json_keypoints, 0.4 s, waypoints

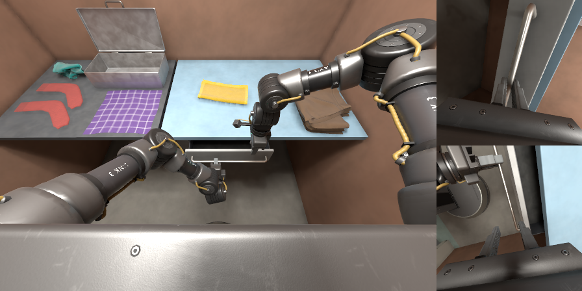R 483 -150 929, 3 0 -100, 100 -4 3, 40. L 495 12 767, 91 1 -41, 41 0 91, 12. Base. Head 0 57. Camera 124 -1 1503, 54 0 -84, 0 -100 0
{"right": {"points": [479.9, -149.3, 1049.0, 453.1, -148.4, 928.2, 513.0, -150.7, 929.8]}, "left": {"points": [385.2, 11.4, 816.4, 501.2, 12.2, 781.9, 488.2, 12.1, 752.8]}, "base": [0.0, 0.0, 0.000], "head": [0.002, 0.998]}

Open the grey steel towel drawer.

{"right": {"points": [477.5, -148.9, 1050.2, 451.0, -148.0, 929.4, 511.0, -150.4, 931.1]}, "left": {"points": [272.5, 10.9, 827.4, 382.5, 11.7, 778.5, 372.8, 11.7, 760.8]}, "base": [0.1, 0.0, 0.000]}
